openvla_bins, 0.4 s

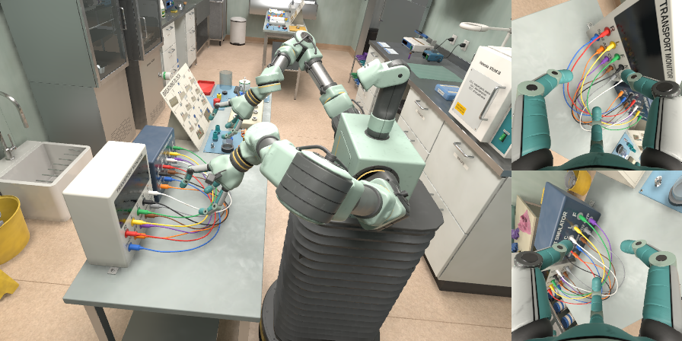R -126 -165 1147, -71 54 44, 70 62 37, 79, tips 0 -48 147, 41 24 146, -41 24 146. L -151 64 822, -72 55 42, -70 -59 -41, 80, tips 0 48 146, 41 -24 146, -41 -24 146. Base. Camera 1614, 7 -81 -58

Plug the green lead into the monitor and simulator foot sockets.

145 122 122 128 128 128 143 128 128 128 128 128 128 128 128 128 145 125 119 128 128 128 144 128 128 128 128 128 128 128 128 128 128 128 128
